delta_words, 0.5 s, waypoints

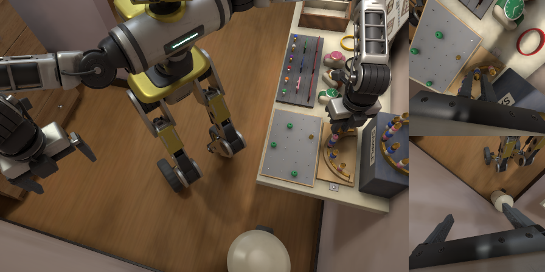R -340 541 222, 0 100 0, 82 0 57, 110. L 311 730 402, 0 100 0, 99 0 12, 19. Base. Camera 812, -8 88 47, 100 9 0

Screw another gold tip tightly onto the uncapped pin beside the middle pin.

L right 0 ccw 47 B500500500
